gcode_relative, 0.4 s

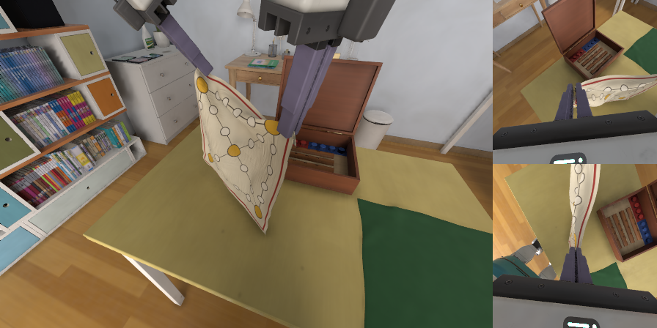R 393 -63 293, 14 10 -98, 60 -80 0, 2. L 590 91 322, 34 -50 -80, -82 -57 0, 8. Base. Head 0 42. Camera 154 0 433, 74 0 -67, 0 -100 0

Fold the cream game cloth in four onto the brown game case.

T1 G91 G1 X-4.3 Y-2.3 Z12.8 A0.2 B0.0 C-1.2 S0.0
T2 G91 G1 X-0.6 Y-4.0 Z15.0 A-2.2 B-1.7 C0.1 S4.6
